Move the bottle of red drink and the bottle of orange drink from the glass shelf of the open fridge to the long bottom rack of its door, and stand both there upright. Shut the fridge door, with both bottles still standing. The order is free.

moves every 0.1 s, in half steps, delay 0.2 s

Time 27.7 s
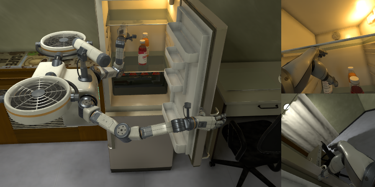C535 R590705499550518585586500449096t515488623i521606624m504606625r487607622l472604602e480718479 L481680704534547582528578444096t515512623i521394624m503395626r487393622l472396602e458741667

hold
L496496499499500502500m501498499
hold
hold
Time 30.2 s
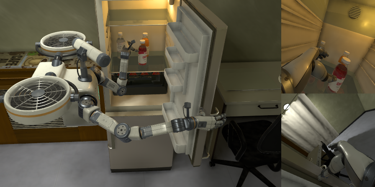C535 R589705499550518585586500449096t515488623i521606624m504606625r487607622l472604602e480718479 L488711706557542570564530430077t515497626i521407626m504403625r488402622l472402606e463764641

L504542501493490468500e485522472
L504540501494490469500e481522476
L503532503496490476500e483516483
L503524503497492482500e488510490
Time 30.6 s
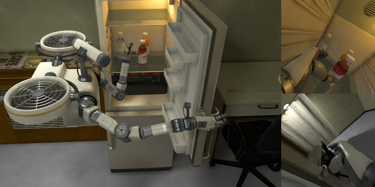C535 R589705499550518585586500449096t515488623i521606624m504606625r487607622l472604602e480718479 L489719707561532572574510433085t515503625i521403626m504403625r488402622l472402606e461769634

Le493506496
hold
L500500500500500500500
hold
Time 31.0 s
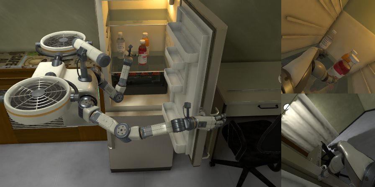C535 R589705499550518585586500449096t515488623i521606624m504606625r487607622l472604602e480718479 L489723707561527575577500436085t515503625i521403626m504403625r488402622l472402606e458772631

hold
L514506514
L530512530
L543516546500500497500
L548514555
L543512551
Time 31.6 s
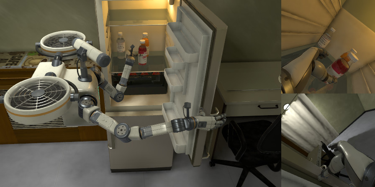C535 R589705499550518585586500449096t515488623i521606624m504606625r487607622l472604602e480718479 L494725712561527574577500436085t515503625i521403626m504403625r488402622l472402606e458771632

L534508541t500497500i500503500m500504500r500504500l500501500
L528504531
L521502525t500501500i500498500m500501500l500502501
L511502515500502500500t500495500i500502500m500501500l500502501
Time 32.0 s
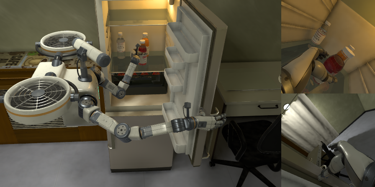C535 R589705499550518585586500449096t515488623i521606624m504606625r487607622l472604602e480718479 L503727722561526575577500437081t515501625i521405626m504405625r488405622l472403606e461767637

Lt500499500i500502500
Lt500494501m500502500
Lt500499499i500502499m500505500r500505500l500508503
Lt500492499i500510499m500512500r500512500l501519502
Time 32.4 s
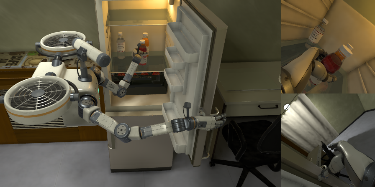C535 R589705499550518585586500449096t515488623i521606624m504606625r487607622l472604602e480718479 L505727725562526574577500436077t515499625i521407626m504406625r488406622l472405607e462765639

Lt500493499i500511500m500512500r500512500
Lt500490500i500513500m500504500r500512500l500511500
Lt500495500i500502500r500501500l500496500
Lt501481499i500506500m500503499r500501500
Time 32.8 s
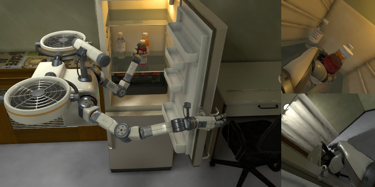C535 R589705499550518585586500449096t515488623i521606624m504606625r487607622l472604602e480718479 L505727725562526574577500436063t515494624i521416625m504415626r488416622l473423609e462766639

Lt501468496i500512499m500507499r500503500l500495500
Lt502466494i500516498m500508498
L500498500t501466493i500519497m500512498r500505499l500502500
L497492497t501467493i500520497m500513498l500504500
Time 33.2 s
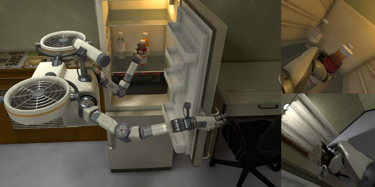C535 R589705499550518585586500449096t515488623i521606624m504606625r487607622l472604602e480718479 L505727725562526574577500436058t516489625i521417625m504415625r487416622l473418609e462766639

L495482493r501506499
L494474492
L494474492
L494480495
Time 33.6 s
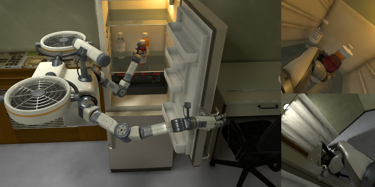C535 R589705499550518585586500449096t515488623i521606624m504606625r487607622l472604602e480718479 L504726724562527574577500436053t514487624i521420625m504418625r488418621l473422609e463765638

hold
Lt505468493r500505500
hold
L501498496
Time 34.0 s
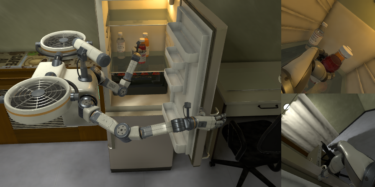C535 R589705499550518585586500449096t515488623i521606624m504606625r487607622l472604602e480718479 L503723723562526574577500436052t514487624i521421625m504419625r488419621l473422609e464764639

L503498481
L504496461
L506494437
L507492417e498516465
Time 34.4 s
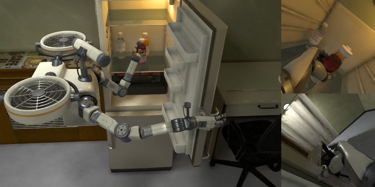C535 R589705499550518585586500449096t515488623i521606624m504606625r487607622l472604602e480718479 L504723721562526574577500436052t515487624i521421625m504419625r488419622l473422609e464764638

L509492396502502501500e486518476
L510494381500506500500e479520491
L511496374500514500500e480518493
L509498380500522500500e481518489
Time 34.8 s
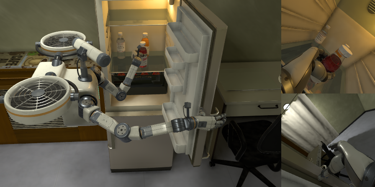C535 R589705499550518585586500449096t515488623i521606624m504606625r487607622l472604602e480718479 L505722701563526574576500435052t515487624i521421625m504419625r488419622l473422609e463768632

L507506391500532500500e475522480
L507514404500538500500e468526473
L517524408500542500500e462528468
L527534402498542499500e456528466
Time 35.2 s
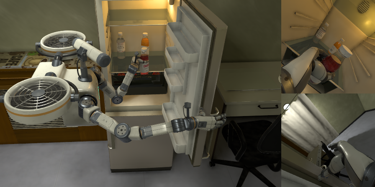C535 R589705499550518585586500449096t515488623i521606624m504606625r487607622l472604602e480718479 L507723676575526561563500422052t515487625i521421625m504419625r488419622l473422609e458772629

L534542396497540500500e452526468
L540544395497538500500e457518493
L544548394497540500500e461512512
L544550396499538502500e471508520
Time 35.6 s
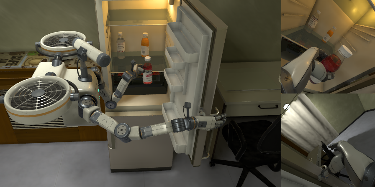C535 R589705499550518585586500449096t515488623i521606624m504606625r487607622l472604602e480718479 L514731653590526535537499407052t515487625i521421625m504419625r488419622l473422609e449778622

L546550395499536502500e480504517
L546550395497536500500e492500519
L547550396497536500500e500498518
L546548401499534502500e510494516
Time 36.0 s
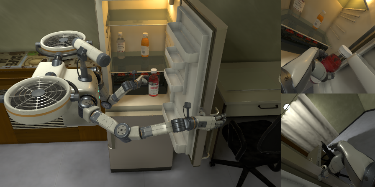C535 R589705499550518585586500449096t515488623i521606624m504606625r487607622l472604602e480718479 L524743629596527509510498401052t515487625i521421625m504419625r488419622l473422609e442779625

L541544410499532502500e511496506
L534536424499526502500e508500496
L526524444498520499500
L519514461498514499500
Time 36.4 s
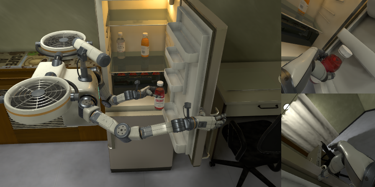C535 R589705499550518585586500449096t515488623i521606624m504606625r487607622l472604602e480718479 L533754608595528486486497401052t515487625i521421625m504419625r488419622l473422609e443779627

L510506482
L501500496
Li499516498m501509499r500505499
hold
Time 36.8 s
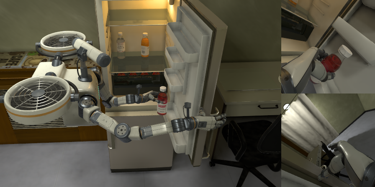C535 R589705499550518585586500449096t515488623i521606624m504606625r487607622l472604602e480718479 L536757601593528478478496402052t515487625i521421625m504419625r488419622l473422609e444779626

hold
hold
L517500504
L539502506
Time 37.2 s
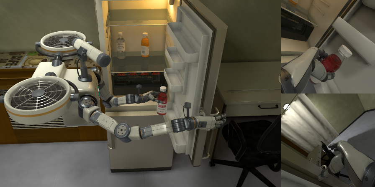C535 R589705499550518585586500449096t515488623i521606624m504606625r487607622l472604602e480718479 L536757601593528478478496402052t515487625i520420625m504419625r487420621l473422609e444779626

L558504509
L566508511502500501500
L564512511
L552520509
